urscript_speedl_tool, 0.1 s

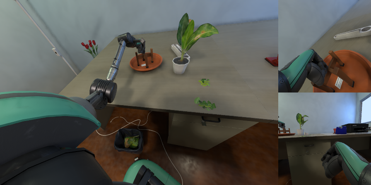R 333 502 -38, -31 57 76, 60 -51 62, 0, tips 21 44 81, 18 47 124, 7 44 75, -10 40 66, -22 39 60. L -16 326 708, 16 96 25, -49 30 -82, 0, tips 21 -44 80, 18 -45 124, 6 -44 74, -10 -40 66, -22 -39 60. Base. Head 38 36. Camera 1179, -12 73 67, 99 16 0

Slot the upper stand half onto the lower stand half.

speedl(in_tool([0.000, 0.000, 0.000, 0.00, 0.00, 0.00]), a=5) # right
rq_move(255) # right
set_thumb([0.000, 0.000, 0.000]) # right
set_index([0.000, 0.000, 0.000]) # right
set_middle([0.000, 0.000, 0.000]) # right
set_ring([0.000, 0.000, 0.000]) # right
set_little([0.000, 0.000, 0.000]) # right
speedl(in_tool([-0.001, -0.016, -0.064, 0.00, 0.00, 0.00]), a=5) # left
rq_move(255) # left
set_thumb([0.000, 0.000, 0.000]) # left
set_index([0.000, 0.000, 0.000]) # left
set_middle([0.000, 0.000, 0.000]) # left
set_ring([0.000, 0.000, 0.000]) # left
set_little([0.000, 0.000, 0.000]) # left
set_base([0.000, 0.000, 0.00])
set_head([0.00, 0.00])
